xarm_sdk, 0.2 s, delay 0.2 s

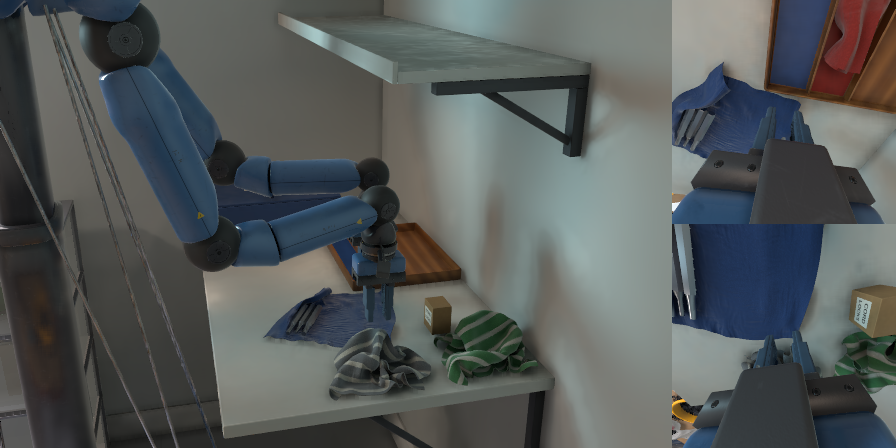R 507 -171 60, -1 -1 -100, 100 -8 -1, 25. L 562 20 61, 0 0 -100, 100 -8 0, 24. Base. Camera 65 -1323 709, 28 89 -35, 95 -30 -1
right.set_servo_cartesian([506.7, -171.3, 60.4, -179.6, 0.4, 85.3])
right.set_gripper_position(224)
left.set_servo_cartesian([561.9, 19.9, 60.8, -179.8, -0.1, 85.5])
left.set_gripper_position(218)
base.move(0.0, 0.0, 0.0)

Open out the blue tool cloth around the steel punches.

right.set_servo_cartesian([449.9, -144.5, 72.3, -180.1, 0.2, 85.3])
right.set_gripper_position(252)
left.set_servo_cartesian([517.2, 42.0, 73.2, -179.7, -0.1, 85.5])
left.set_gripper_position(245)
base.move(0.0, 0.1, 0.0)
